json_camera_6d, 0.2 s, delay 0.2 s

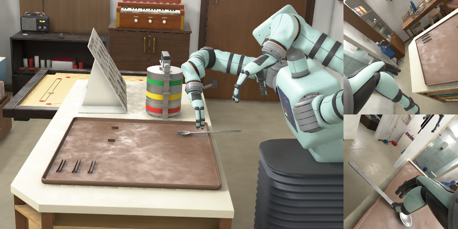R 98 36 1737, 4 96 26, 1 26 -97, 20, tips 12 23 104, 20 56 106, 5 56 105. L 210 -51 1320, -5 95 32, 85 -13 50, 81, tips 13 10 103, 18 -89 104, 3 -90 105. Base. Camera 640, 5 -94 -33
{"right": {"position": [0.098, 0.036, 1.737], "rotation": [0.999, -0.044, -0.002, 0.009, 0.260, -0.966], "gripper": 0.020, "thumb": [0.012, 0.023, 0.104], "index": [0.020, 0.056, 0.106], "middle": [0.005, 0.056, 0.105]}, "left": {"position": [0.210, -0.051, 1.320], "rotation": [-0.517, -0.300, 0.802, 0.855, -0.128, 0.503], "gripper": 0.081, "thumb": [0.013, 0.010, 0.103], "index": [0.018, -0.089, 0.104], "middle": [0.003, -0.090, 0.105]}, "base": [0.000, 0.000, 0.000]}

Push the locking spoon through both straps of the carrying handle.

{"right": {"position": [0.094, 0.051, 1.742], "rotation": [0.999, -0.044, -0.002, 0.009, 0.260, -0.966], "gripper": 0.020, "thumb": [0.012, 0.023, 0.104], "index": [0.020, 0.056, 0.106], "middle": [0.005, 0.057, 0.105]}, "left": {"position": [0.210, -0.051, 1.320], "rotation": [-0.517, -0.299, 0.802, 0.854, -0.127, 0.504], "gripper": 0.081, "thumb": [0.013, 0.010, 0.103], "index": [0.018, -0.089, 0.104], "middle": [0.003, -0.090, 0.105]}, "base": [0.000, 0.000, 0.000]}
